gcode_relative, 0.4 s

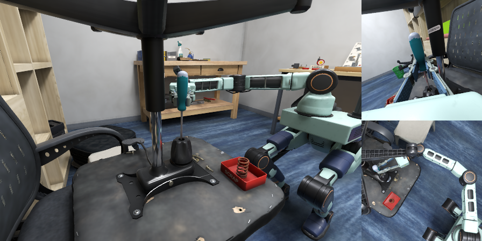R 704 -48 774, 48 88 0, 87 -48 2, 21. Base. Camera 942 390 886, -45 -83 -33, -88 47 0

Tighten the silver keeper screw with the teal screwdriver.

G91 G1 X-1.4 Y0.6 Z-1.1 A0.0 B0.0 C0.0 S0.0
